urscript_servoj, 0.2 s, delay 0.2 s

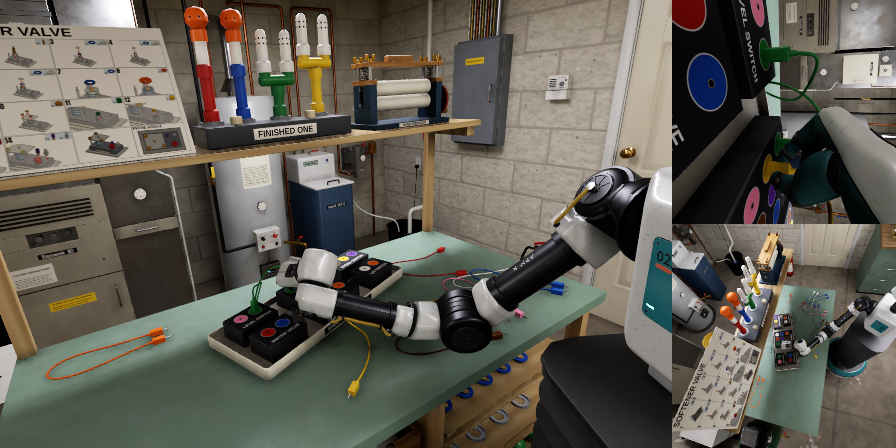R joints 37 15 72 -39 -75 6, 564 -500 74, -23 -67 -71, 90 -42 10, 0, tips 13 36 124, 16 58 127, 7 45 63, -10 43 56, -22 42 51. Torso joints 326. Base. Camera 477 375 547, -1 -95 -32, -100 3 -6
servoj([0.6495, 0.2568, 1.2495, -0.6786, -1.3061, 0.1046])
rq_move(254)
set_thumb([0.013, 0.036, 0.124])
set_index([0.016, 0.058, 0.127])
set_middle([0.007, 0.045, 0.063])
set_ring([-0.010, 0.043, 0.056])
set_little([-0.022, 0.042, 0.051])
set_torso([0.326])
set_base([0.000, 0.000, 0.0000])

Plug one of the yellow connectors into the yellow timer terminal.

servoj([0.6598, 0.2554, 1.2583, -0.6679, -1.3312, 0.0832])
rq_move(255)
set_thumb([0.021, 0.068, 0.108])
set_index([0.024, 0.020, 0.106])
set_ring([-0.011, 0.042, 0.057])
set_little([-0.021, 0.042, 0.050])
set_base([0.000, 0.000, 0.0001])
